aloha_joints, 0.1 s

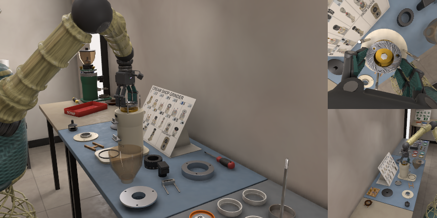R joints 151 41 37 119 -54 -69 -61, 607 -215 254, 0 0 -100, -93 -36 0, 82. Torso joints 507. Base. Camera -122 -1368 594, 61 74 -27, 77 -64 -1
[2.633, 0.721, 0.652, 2.084, -0.938, -1.206, -1.062, 0.73, 0.507, 0.000, 0.000, 0.000]

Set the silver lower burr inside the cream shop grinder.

[2.633, 0.720, 0.651, 2.087, -0.940, -1.203, -1.060, 0.54, 0.507, 0.000, 0.000, 0.000]
